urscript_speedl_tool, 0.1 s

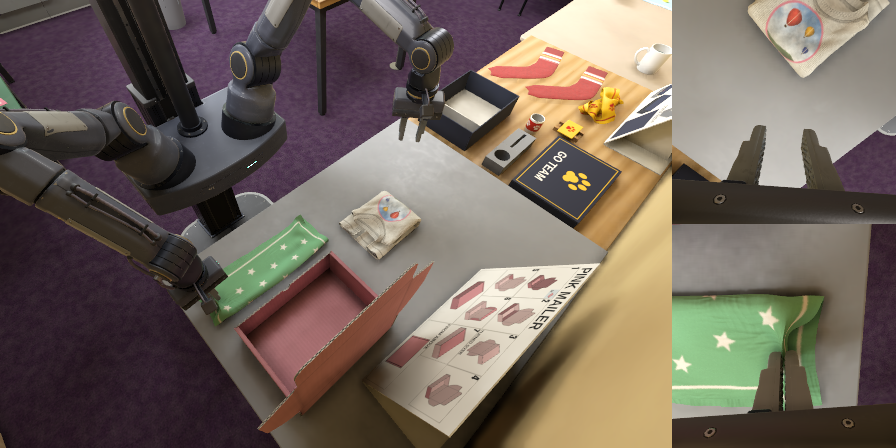R -278 806 319, 6 100 5, -72 8 -69, 2. L 197 620 678, 0 100 0, -99 0 12, 31. Base. Camera 832, 1 83 55, 100 -2 0

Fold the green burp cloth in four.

speedl(in_tool([0.000, 0.051, -0.002, 0.21, -0.02, 0.00]), a=5) # right
rq_move(255) # right
speedl(in_tool([0.000, 0.000, 0.000, 0.00, 0.00, 0.00]), a=5) # left
rq_move(182) # left
set_base([0.000, 0.000, 0.00])
